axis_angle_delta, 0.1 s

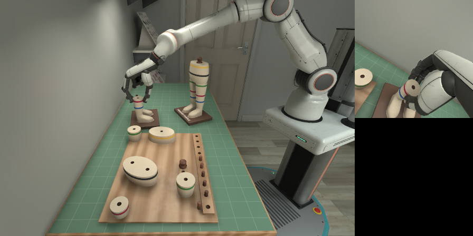R 768 -334 142, 6 -2 -100, 90 -44 6, 40, tips 22 36 176, 34 98 178, 9 97 178, -15 61 80, -31 59 72. Base. Camera 910 464 492, -34 -79 -50, -92 39 1

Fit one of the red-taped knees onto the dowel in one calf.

position: 0.0 0.1 -0.1; rotation: 0.86 0.51 -0.01 0.7; gripper: 4.2; thumb: 0.0 -0.2 0.0; index: 0.0 0.1 0.0; middle: 0.0 0.1 0.0; ring: 0.0 0.0 0.0; little: 0.1 -0.1 0.0
base: 0.0 0.0 0.0
